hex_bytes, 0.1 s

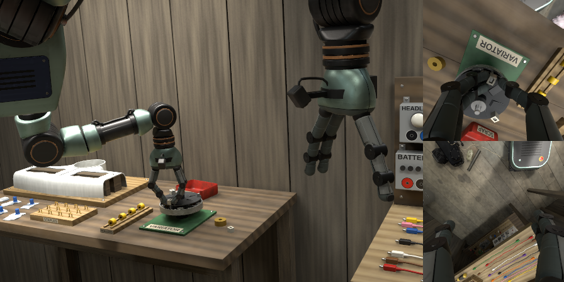R 172 202 670, 0 100 0, -39 0 92, 126, tips 0 -75 146, 12 74 147, -12 74 147. L -150 441 1366, 0 100 0, -100 0 10, 15, tips 0 16 145, 12 -15 147, -12 -15 147. Base. Camera 1323, -1 21 98, 100 7 0

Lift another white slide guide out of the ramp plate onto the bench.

800800800800800800000800800800800800800800800800800800800800800800F2D8007E780080080080080081A800800800800
